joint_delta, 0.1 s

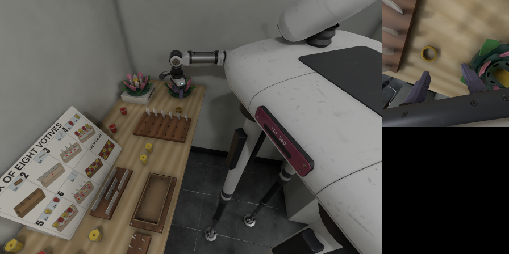R joints 25 94 -88 100 94 -91 -25, 712 218 99, 2 -1 -100, 99 17 2, 60. Torso joints 656. Base. Camera -153 407 768, 65 -20 -74, -30 -95 0

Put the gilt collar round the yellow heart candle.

R497475469553470522555500 T501 B500500500
